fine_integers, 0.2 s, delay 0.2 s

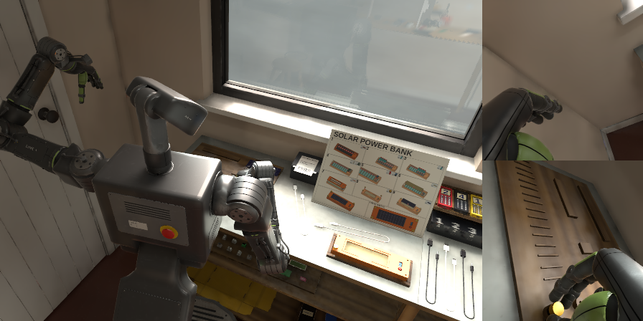R 411 -132 37, 2 2 -100, 79 61 3, 11, tips 15 33 125, 24 60 126, 7 60 125, -10 40 66, -21 40 59. L 402 447 394, 0 0 -100, -100 0 0, 96, tips 15 12 123, 21 -106 124, 4 -106 125, -13 -107 122, -28 -104 102. Base. Camera -596 -346 1006, 77 17 -62, 24 -97 3
41067,-13216,3726,13792,28115,432,1148,1503,3341,12473,2405,5961,12587,673,6017,12519,-972,3983,6580,-2144,3951,5925,40154,44662,39408,22202,-22195,-1,9600,1505,1200,12308,2108,-10565,12424,400,-10619,12530,-1253,-10691,12154,-2813,-10437,10222,0,0,0

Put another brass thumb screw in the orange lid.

41069,-13222,3729,13792,28116,431,0,1590,4219,12226,2344,5412,12488,585,5668,12432,-973,3986,6428,-2136,3951,5831,40167,44669,39399,22212,-22203,-4,9600,1505,1200,12308,2108,-10565,12424,400,-10618,12530,-1253,-10691,12154,-2813,-10437,10222,-4,2,1
